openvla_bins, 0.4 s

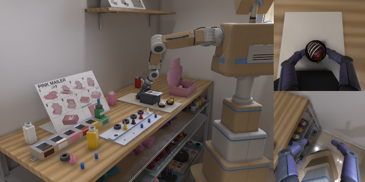R 825 -151 1802, -2 67 74, 98 17 -13, 67, tips 0 -42 146, 0 41 147. L 25 41 1659, -42 73 54, 54 -27 79, 46, tips 0 22 146, 0 -40 146. Base. Camera 578, -1 -95 -31

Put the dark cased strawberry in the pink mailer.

128 128 128 128 128 128 135 128 128 128 128 128 128 134 85 111 127 128 127 60 128 128 128 128 128 128 128 128 128
